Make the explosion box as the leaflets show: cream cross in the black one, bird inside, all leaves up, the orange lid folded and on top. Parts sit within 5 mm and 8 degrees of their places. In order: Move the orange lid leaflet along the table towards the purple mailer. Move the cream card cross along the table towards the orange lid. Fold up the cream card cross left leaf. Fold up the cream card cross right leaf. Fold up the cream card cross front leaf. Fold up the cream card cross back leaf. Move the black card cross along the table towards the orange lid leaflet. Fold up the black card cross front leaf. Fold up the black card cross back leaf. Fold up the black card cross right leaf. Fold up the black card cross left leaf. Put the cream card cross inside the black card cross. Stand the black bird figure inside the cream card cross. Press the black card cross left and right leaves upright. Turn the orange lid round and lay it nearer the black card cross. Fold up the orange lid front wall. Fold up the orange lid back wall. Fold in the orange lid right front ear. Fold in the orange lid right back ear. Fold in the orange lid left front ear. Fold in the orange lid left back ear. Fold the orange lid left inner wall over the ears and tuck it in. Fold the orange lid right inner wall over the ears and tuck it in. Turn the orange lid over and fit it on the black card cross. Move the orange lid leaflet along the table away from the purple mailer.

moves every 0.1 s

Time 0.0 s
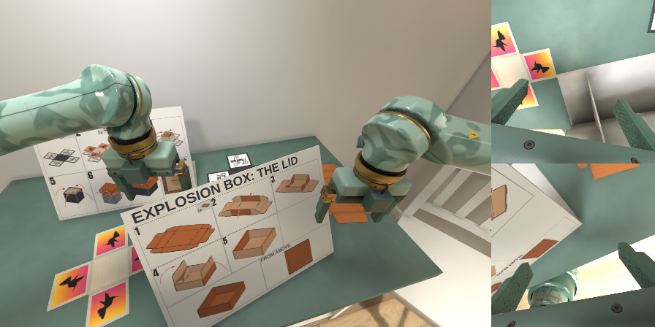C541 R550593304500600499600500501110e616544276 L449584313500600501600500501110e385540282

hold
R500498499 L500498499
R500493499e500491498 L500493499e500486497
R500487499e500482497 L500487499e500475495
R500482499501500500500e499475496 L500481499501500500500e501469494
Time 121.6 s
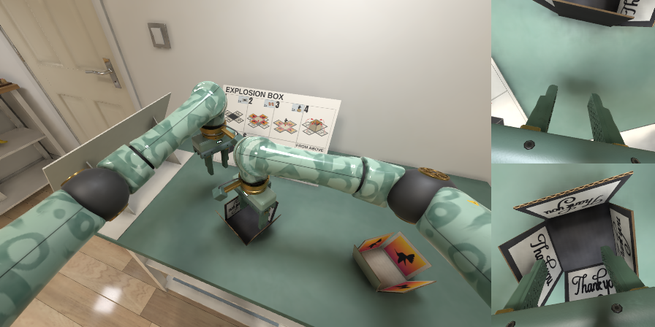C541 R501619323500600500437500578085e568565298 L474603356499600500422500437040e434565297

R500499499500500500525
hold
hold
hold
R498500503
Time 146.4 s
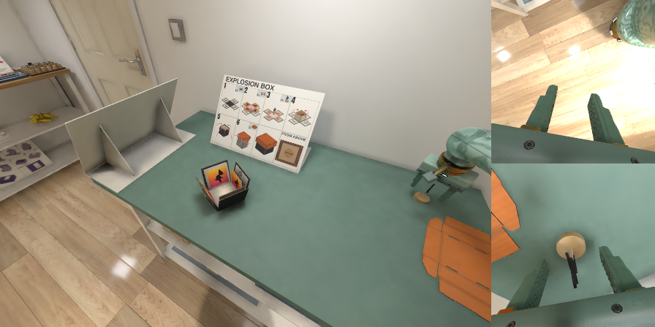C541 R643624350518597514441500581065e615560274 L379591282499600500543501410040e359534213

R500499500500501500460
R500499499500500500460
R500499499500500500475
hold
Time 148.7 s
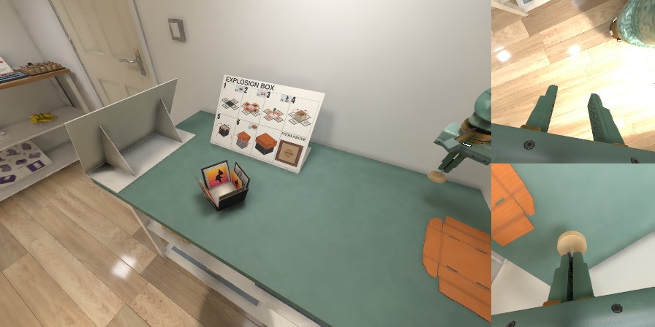C541 R638598349519597513446499584003e619550270 L379591282499600500543501410040e358534213

R448499492500516503500
R444499491499517503500
R443500491499517503500
R442500491499518503500e494494509
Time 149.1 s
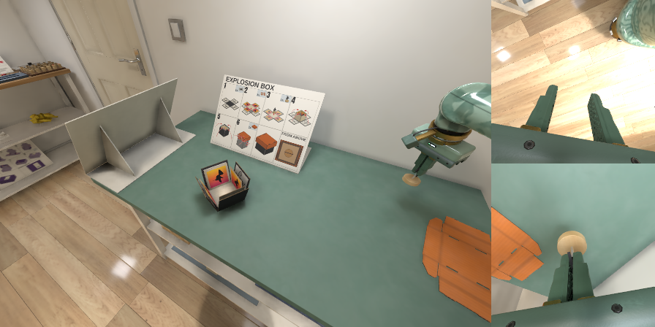C541 R615598346518598509467498594003e620550270 L379591282499600500543501410040e359534213

R443500491499518502500
R442499491499517502500
R442499491499517502500
R442499491499518502500
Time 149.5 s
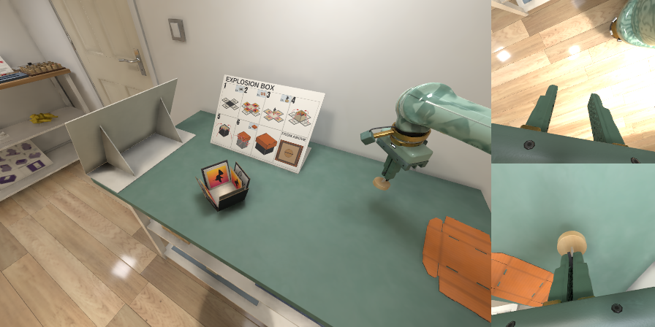C541 R592599342517598503492498600003e615547276 L379591282499600500543501410040e359534213

R442499491499518502500
R443500491499517501500
R443500491499517501500
R443499491499517501500
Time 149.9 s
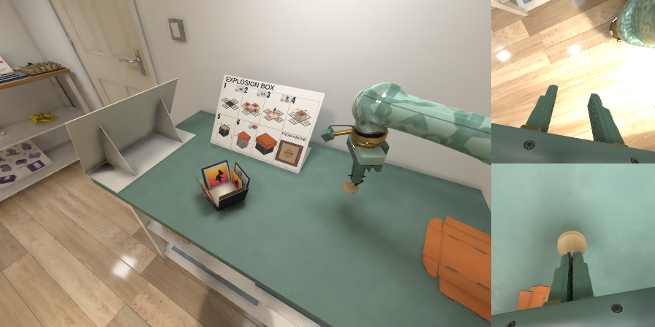C541 R568599338517599498517499598003e606544284 L379591282499600500543501410040e359534213

R442499490499517501500
R443499490499517500500
R444499491499517500500
R444499491499517500500
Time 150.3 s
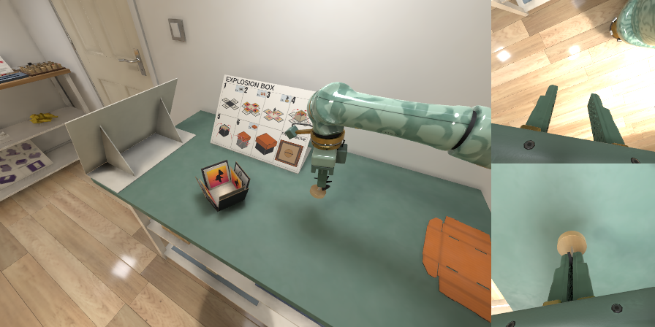C541 R544599334516598492541500591003e592540294 L380591282499600500543501410040e359534213

R444500491499517500500
R444500491499517499500
R443499491499517499500
R443499490500517499500
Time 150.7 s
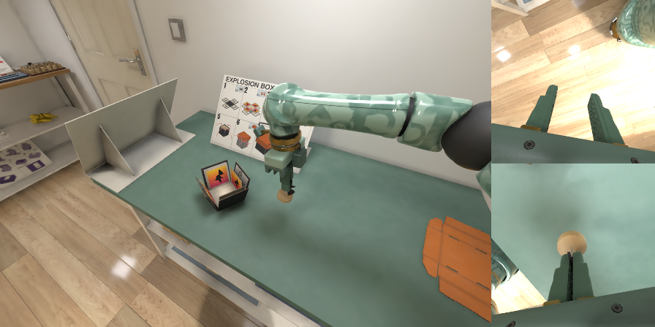C541 R520599330515598487563501578003e573536300 L379591282499600500543501410040e359534213

R445500490500517499500
R454499492499514499500
R464499494499511499500
R480499497500506500500
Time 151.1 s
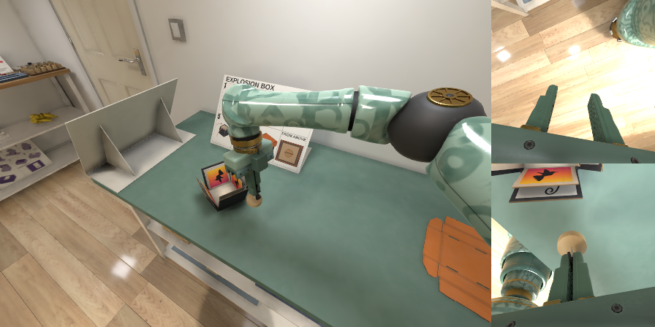C541 R500599327515597482578500563003e555534302 L380591282499600500543501410040e359534213

hold
hold
hold
hold
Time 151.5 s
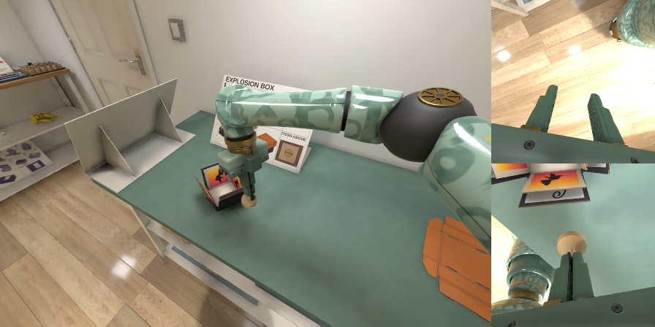C541 R499599327514597483579500561003e554534302 L379591282499600500543501410040e359534213

R500500499 B502504498
B507511494
B512518490
B517525487
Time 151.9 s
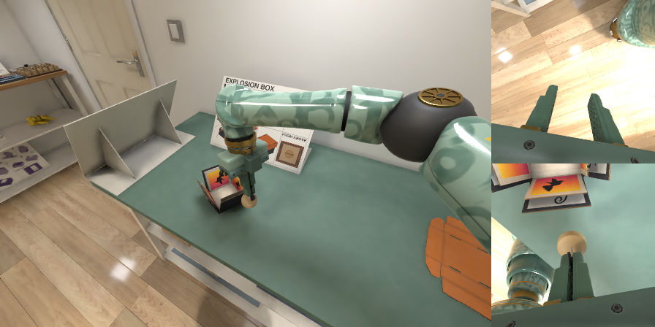C541 R498599327514598483579500561003e554534302 L379591282499600501543501410040e358534213

B521531484
B524536480
B525538479
B526540478
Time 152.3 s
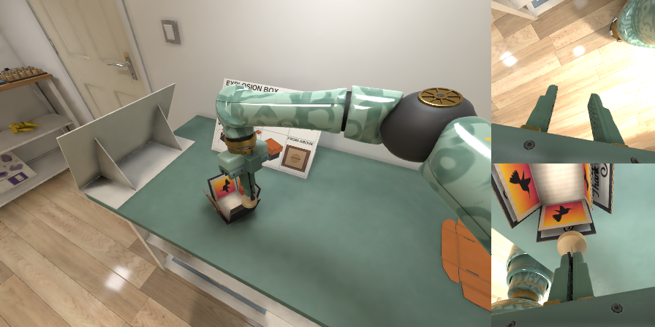C541 R499599326514597483579500562003e554534302 L380591282499600500543501410040e359534213

B527540479
B526538480
B522533482
B519529484
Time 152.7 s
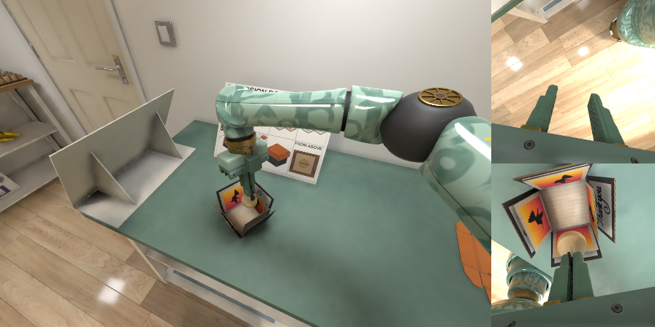C542 R499599326514597482579500562003e554534301 L380591282500600500543500410040e359534212

B515522488
B510516492
hold
hold
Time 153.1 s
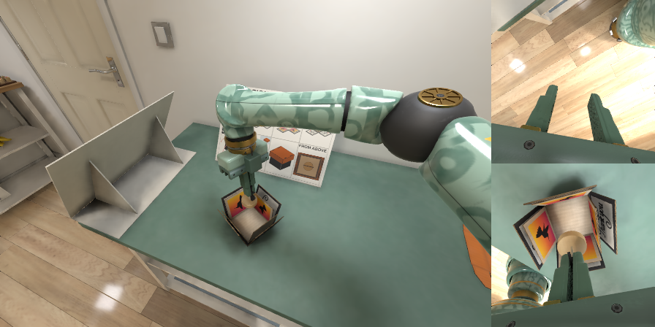C542 R499599326514597482579500561003e554534301 L380591282500600500543500410040e359534212

hold
hold
hold
hold
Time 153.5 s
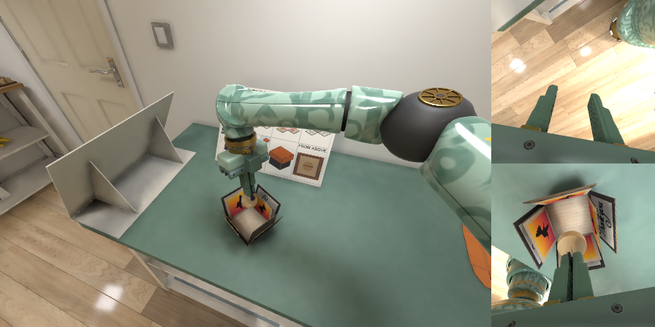C541 R499599326514597483579500562003e554534302 L380591282500600500543501410040e359534213

hold
hold
hold
R501511499
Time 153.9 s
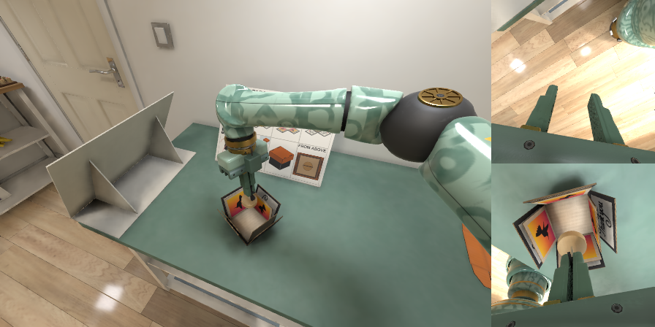C541 R499599326514597483579500562003e554534302 L380591282499600500543501410040e359534213

R502525498
R502539498
R501546500
R501541500
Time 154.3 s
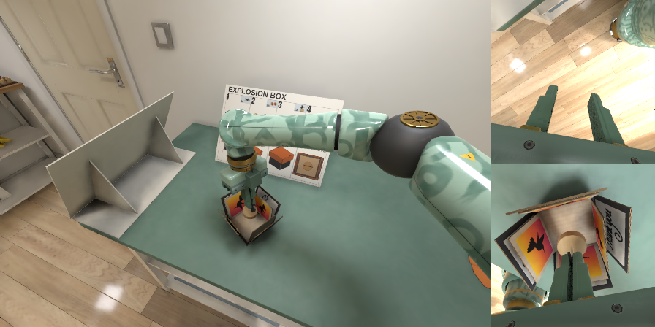C541 R499613326514597482579500561003e553544302 L379591282499600500543501410040e359534213

R500530500
R500518499
R500510499
R500504500
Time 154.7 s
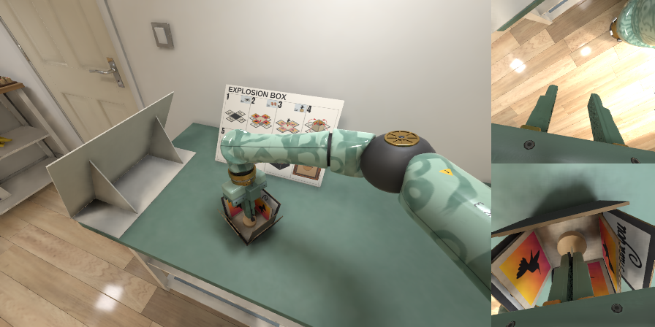C541 R499622326514597483579500562003e553550302 L380591282499600500543501410040e359534213

hold
hold
hold
R501500499500500500519
hold
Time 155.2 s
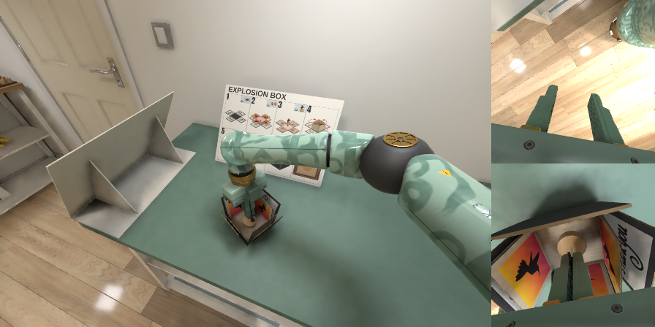C541 R499623326514597483579500562003e553550302 L380591282499600500543501410040e359534213

hold
R500499500
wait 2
R500489500
R500470499
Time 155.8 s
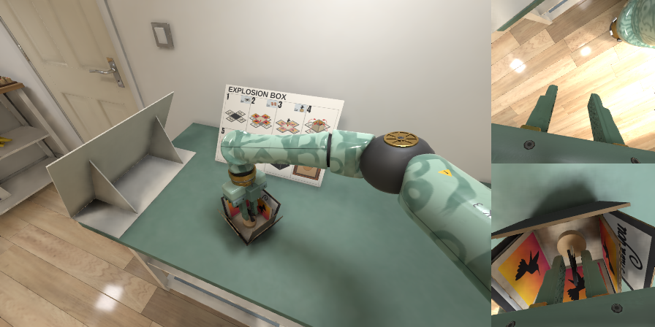C541 R499622326514597483579500562022e553549302 L380591282500600500543501410040e359534213

R500455499
R500450499
R500461500
R500480500
